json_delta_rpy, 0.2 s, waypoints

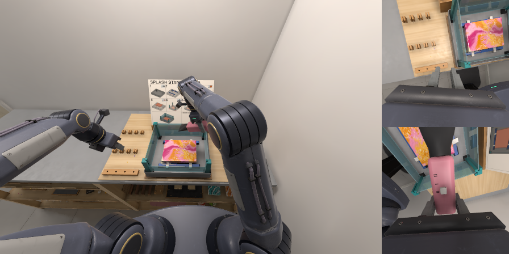R 493 -67 259, -10 -35 -93, 95 -30 1, 44. L 370 321 262, 27 -9 -96, -28 -96 1, 26. Base. Head 0 47. Camera 52 2 730, 68 0 -73, 0 -100 0

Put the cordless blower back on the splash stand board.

{"right": {"position": {"x": -5.6, "y": -10.7, "z": -1.8}, "rotation": {"roll": 1.0, "pitch": -0.4, "yaw": -9.3}, "grip": 0.31}, "left": {"position": {"x": -2.7, "y": 5.8, "z": -1.1}, "rotation": {"roll": 1.4, "pitch": 1.2, "yaw": 1.0}}, "base": {"forward": -0.1, "left": 0.0, "turn_left": 0.0}}
